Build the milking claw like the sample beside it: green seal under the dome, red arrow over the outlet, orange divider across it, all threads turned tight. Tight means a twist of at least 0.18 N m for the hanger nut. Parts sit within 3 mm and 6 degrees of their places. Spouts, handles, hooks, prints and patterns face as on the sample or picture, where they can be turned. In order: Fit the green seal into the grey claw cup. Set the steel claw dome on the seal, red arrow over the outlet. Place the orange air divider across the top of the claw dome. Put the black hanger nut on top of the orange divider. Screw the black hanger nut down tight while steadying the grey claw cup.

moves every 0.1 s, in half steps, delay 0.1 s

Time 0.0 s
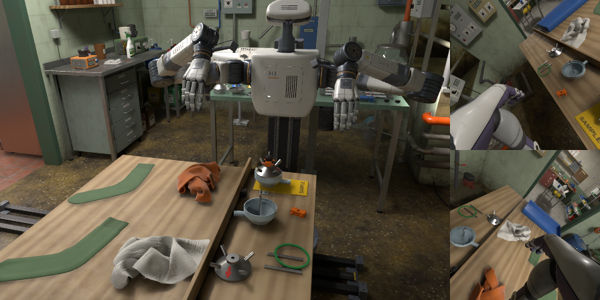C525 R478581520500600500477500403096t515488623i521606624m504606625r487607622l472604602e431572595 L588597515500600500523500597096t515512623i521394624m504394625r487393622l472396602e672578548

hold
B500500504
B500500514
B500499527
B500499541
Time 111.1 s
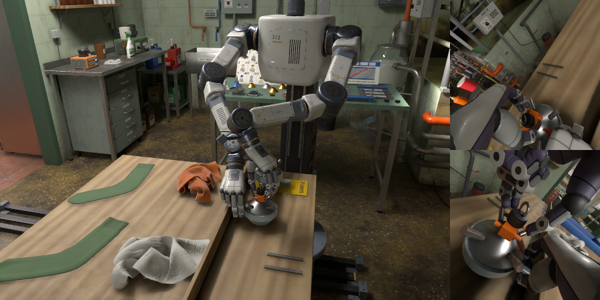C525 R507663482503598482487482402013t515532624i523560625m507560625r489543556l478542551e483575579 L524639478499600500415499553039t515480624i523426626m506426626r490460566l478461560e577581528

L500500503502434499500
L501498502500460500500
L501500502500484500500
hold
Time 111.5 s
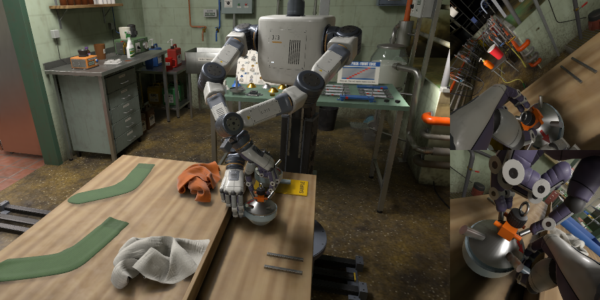C525 R507662482503598482487482402013t515532625i523560625m507560625r489543556l478542551e483575579 L524639479500600500403500524039t515480624i523426626m506426626r490460566l478461560e565574533

hold
hold
Lt500496500i500506499m500506499e502492496
L500500500500502500500
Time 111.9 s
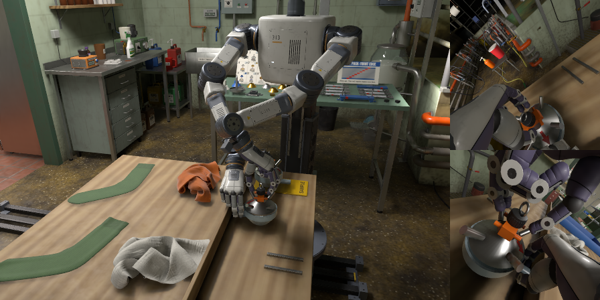C525 R507662482503598482487482402013t515532625i523560625m507560625r489543556l478542551e483575579 L524639479500600500403500524037t515479624i523427625m506427626r490460566l478461560e565574533

L500498500t500496500i500505500m500506500
Lt500496500i500503500m500505500
Li500503500m500505500
Lt499496500i500504500m500505500
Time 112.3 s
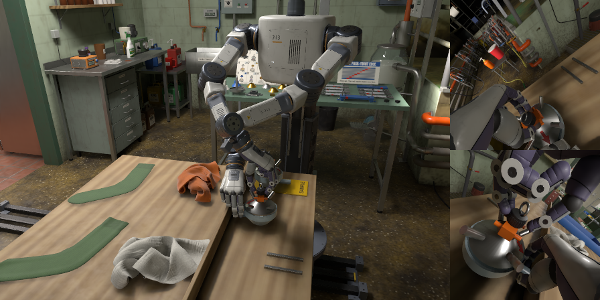C525 R507663482503598482487482402013t515532625i523560625m507560625r489543556l478542551e483575579 L524639479500600500403500525026t516474624i523433625m506434625r490460566l478461560e565573532

L500500500500502500500t499496500i500504500m500500499
L500500500500506500500t500499500i500504500m500499499
L499502498500528500500i500499500m500502500
L500500500500552500500t500492498i500503499m500506499r500500499l500500499
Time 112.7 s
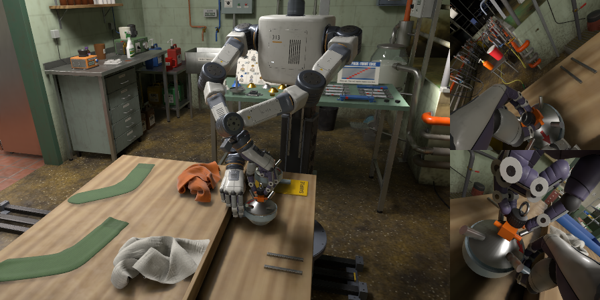C525 R507662482503598482487482402013t515532625i523560625m507560625r489543556l478542551e483575579 L524639479500600500405500533023t515473624i524435625m506434625r490460566l478461560e569575530

L500500500500578500500t501486496i499506498m500509497r500500497l501500497e593522454
L500502500500596500500
L500502500500606500500r500500497l501499497
L500500500500606500500t500486496i499506498m499508497r500500497l501500497e608490460
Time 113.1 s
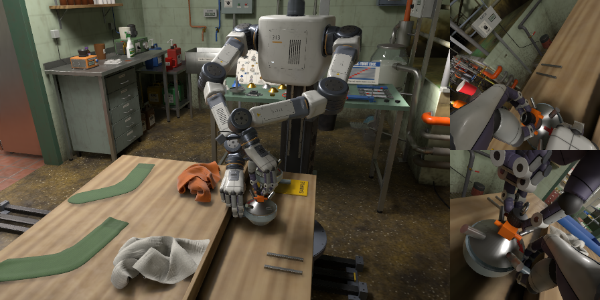C525 R507662482503598482487482402013t515532625i523560625m507560625r489543556l478542551e483575579 L524639479500600500443500582021t516472624i523436625m507436625r490460563l479461557e589578521

L500500500500608500500t500484495i499507498m499509497
L500500500503608500500t500482495i499508498r500500497l500500498
L500500500503608500500m500509497l500500498e594478481
L500500500501606502500r500499497l500500498
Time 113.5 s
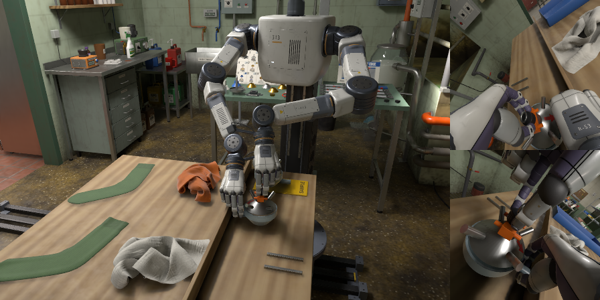C525 R507662482503598482487482402013t516532625i523560625m507560625r489543556l478542551e483575579 L524639479501600500515499599020t516471624i524436625m506436625r490460559l479460554e609575516

L500500500501604502500t500482494l500499498
L500502500501598502500e553470490
L500502500501590502500t499482494m500510496r500499498l500499499
L499500498501578502500
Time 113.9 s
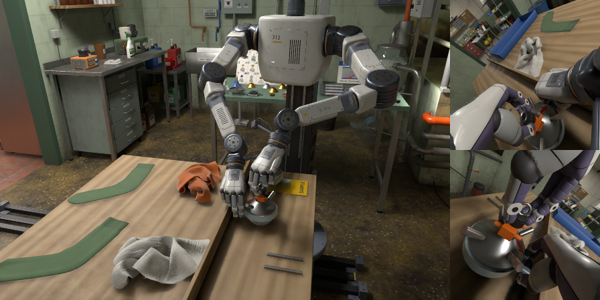C525 R507662482503598482487482402013t515532625i523560625m507560625r489543556l478542551e483575579 L524639479501600500576499565020t516471624i524436625m506436625r490459557l479459552e620569514

L498500497501568502500
L498502497501564502500r499498499l500499499
L498500497498564501500
L498500497498566501500
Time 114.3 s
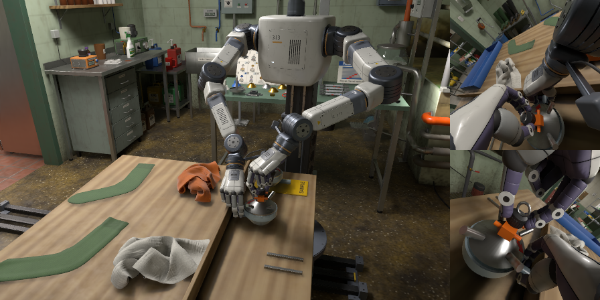C525 R507662482503598482487482402013t515532625i523560625m507560625r489543556l478542551e483575579 L524639479500600500597500525020t516471624i524436625m506436625r490457556l478458551e620567513

L499500498501550502500
L497500500501526502500
L498500501
hold
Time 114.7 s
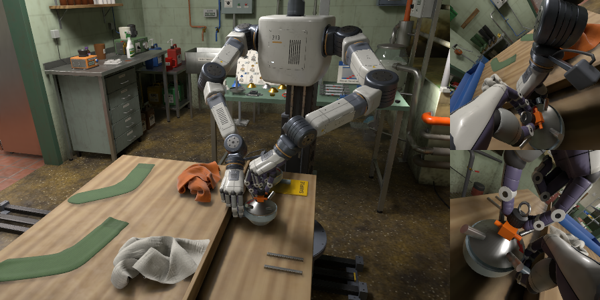C525 R507663482503598482487482402013t515532625i523560625m507560625r489543556l478542551e483575579 L524639479499600500600500502020t516471624i524436625m506436625r490457556l478458551e618570514

hold
L500500500499498498500t500487496i499506498m500507497
L499500498499494498500t500496499i500502499m500502499
L499500498500492500500t500501500i500499500m500499500
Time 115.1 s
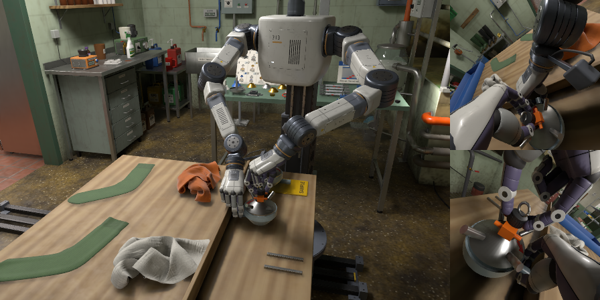C525 R507662482503598482487482402013t515532625i523560625m507560625r489543556l478542551e483575579 L524639479500600500600500504021t516472624i524437625m506436625r490457556l478458551e618570514

L500500500502488499500t500503500i500496500m500496500
L502502499502470499500t500504500i500494500m500494500
L500502500500448500500t500508500i500491500m500490500r500501502l500501501
L500500503500436500500t500506500m500493500r500502506l501502505e516500501
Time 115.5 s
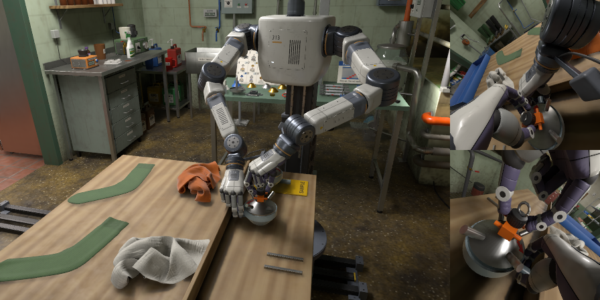C525 R507662482503598482487482402013t515532625i523560625m507560625r489543556l478542551e483575579 L524639479501600500597499524032t515477624i524430625m506429625r490457556l478459551e620567513

L500498503500430500500m500497500r500502504l500502504e514534512
L500500500500426500500t500501500r500502506l501502504e505566524
L500500497498416501500r500501505l501501505e489568526
L500500497498406501500l501500504
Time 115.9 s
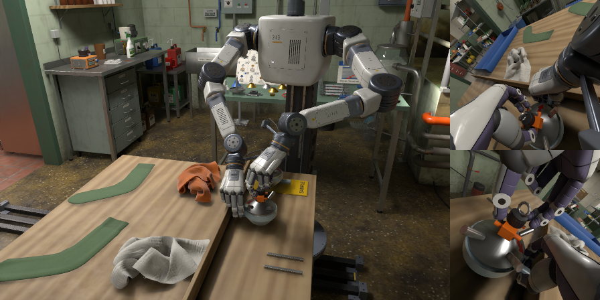C525 R507662482503598482487482402013t515532625i523560625m507560625r489543556l478542551e483575579 L524639479500600501572499569039t515481624i524426625m506426625r490460563l479461557e621577517

L499500498499402498500
L497500500499400498500r500500501
L499500498499400498500e420522514
L500500500500402500500
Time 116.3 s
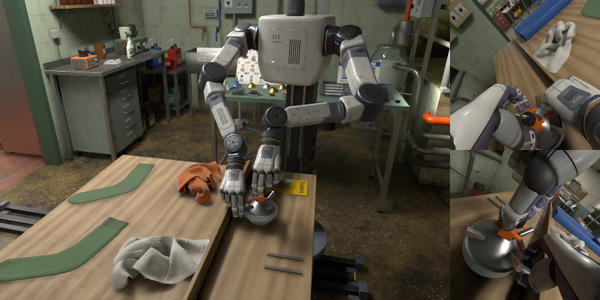C525 R507662482503598482487482402013t515532625i523560625m507560625r489543556l478542551e483575579 L524639479499600500511500599039t515481624i524426625m506426625r490460565l479461559e609584520

L500500500502410499500e414508516
L500502503500424497500e421496512
L498500501500454497500
hold
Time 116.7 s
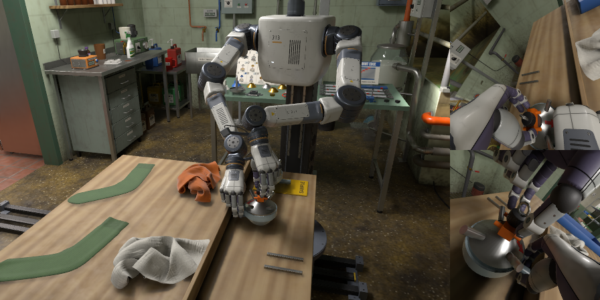C525 R507662482503598482487482402013t515532625i523560625m507560625r489543556l478542551e483575579 L524639479500600500460500592039t515481624i524426625m506426625r490460566l479461559e595584523

L503502500500496500500
L503502500
hold
Lt500495500i500504500m500505500
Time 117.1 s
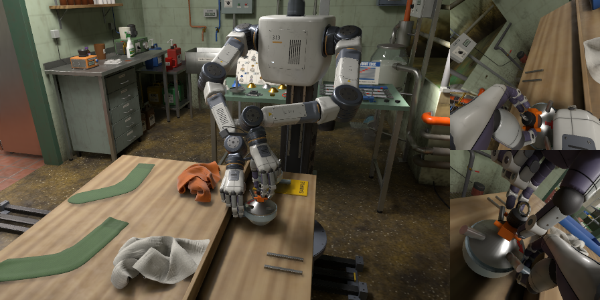C525 R507662482503598482487482402013t515532625i523560625m507560625r489543556l478542551e483575579 L524639479499600500458500591039t515481624i524426625m506426625r490460566l479461559e595585523

hold
L502500499502502499500i500504500m500505500
Lt500497500i500504500m500505500
Lt500497500i500504500m500505500
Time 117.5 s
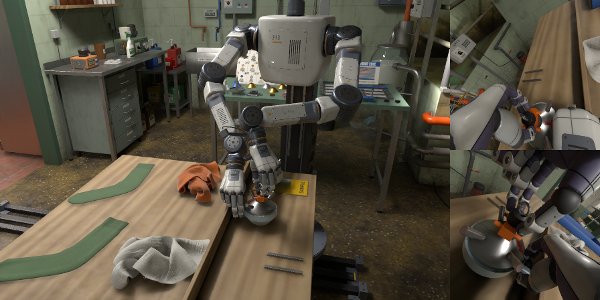C525 R507662482503598482487482402013t515532625i523560625m507560625r489543556l478542551e483575579 L524639479500600501459499591029t515476624i524431625m506432625r490460566l479461559e595584523

Lt500497500i500504500m500505500
Lt500497500i500504500m500505500
Lt500501500i500504500m501500500
L498502501500502500500i500504500
L498502501t500495499i500501500m500504499
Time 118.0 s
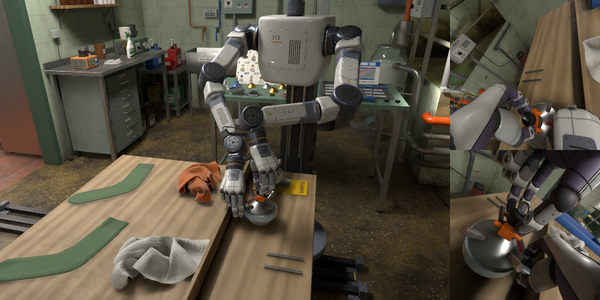C525 R507662482503598482487482402013t515532625i523560625m507560625r489543556l478542551e483575579 L524639479500600501460499591025t515475624i524436625m507435626r490460566l479461559e595584523

L498502501500510500500t501483496i499506498m499509497r500500498l500500498
L500500500500524500500t502477493i498509496m499512495r500500497l501500497
L500500500500538500500
L502500499500542500500i498509497m500511495r500500497l501499497
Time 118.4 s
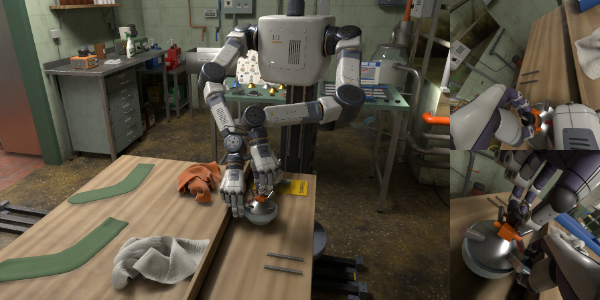C525 R507663482503598482487482402013t515532625i523560625m507560625r489543556l478542551e483575579 L524639479500600501474500597020t517472624i523437624m506437625r490460563l479461557e599584522

L500500500498542501500t500479494r500500497
L499500498498540501500t498480494l500500498
L500498500500538500500r500499497l500500498
L500498500500538500500t498477492i499512496m499512495l500500498e533486490
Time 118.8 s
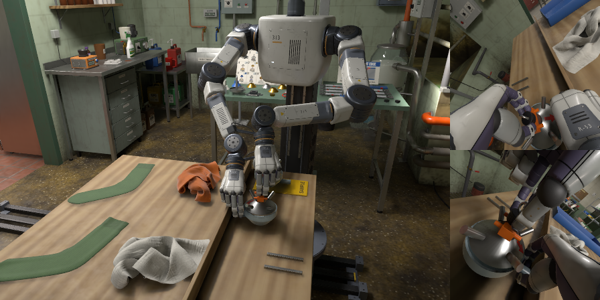C525 R507663482503598482487482402013t515532625i523560625m507560625r489543556l478542551e483575579 L524639479500600500502500600020t518472624i523436625m506438625r490460560l479460554e607584520

L500500500500536500500t498474491i499514496m499513495r500499497l500499498
L500500500500534500500t498471489i498515495m499515494l500499498
L500500500501534502500r500499498
L500500500501534502500t497472489l500499499
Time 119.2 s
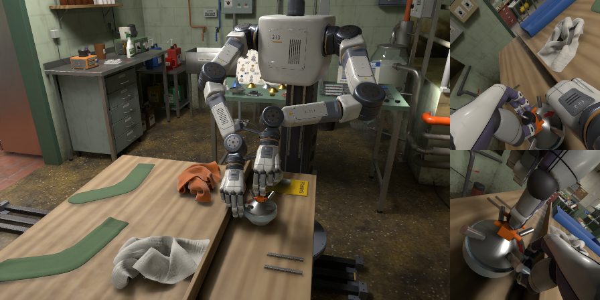C525 R507663482503598482487482402013t515532625i523560625m507560625r489543556l478542551e483575579 L524639479500600500527500596019t518471624i523437625m505438625r490459557l478459551e613582519

L500500500500532500500r500499499
L500500500500530500500
L500500500500528500500
L500500500500528500500t496472489m501514493r499499499
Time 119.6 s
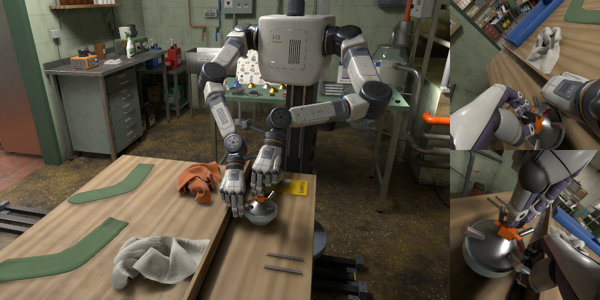C525 R507662482503598482487482402013t515532625i523560625m507560625r489543556l478542551e483575579 L524639479500600500547500588018t518471624i523437625m505438625r490458556l478458551e617580518

L500500500500526500500
L500500500500526500500
L500500500501524502500t495472489e512486493
L498500501501524502500
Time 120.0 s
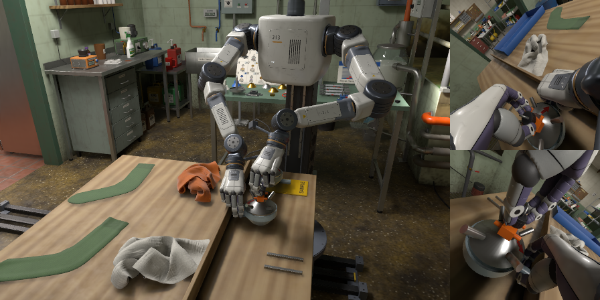C525 R507663482503598482487482402013t515532625i523560625m507560625r489543556l478542551e483575579 L524639479500600500562500579019t518471624i523437625m506438625r489457556l478458551e620578517

L500500500500522500500
L500500500500520500500
Rt500518494m500496499 L500500500500520500500t494472489
L498500501500520500500
